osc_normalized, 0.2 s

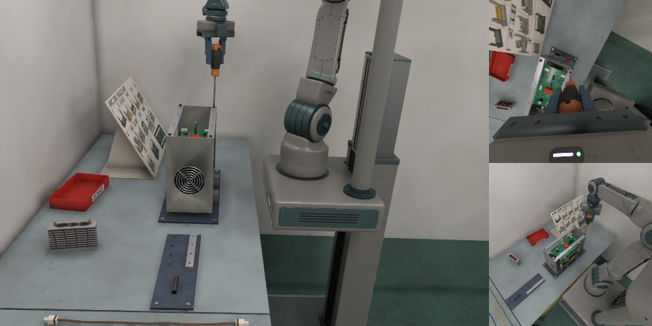R 342 -187 405, 0 0 -100, -88 -47 0, 33. Base. Camera 320 1250 639, -6 -92 -38, -100 4 6

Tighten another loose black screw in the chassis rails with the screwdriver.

[-0.007, -0.006, 0.000, 0.001, -0.002, -0.607, 0.59, 0.000, 0.000, 0.000]
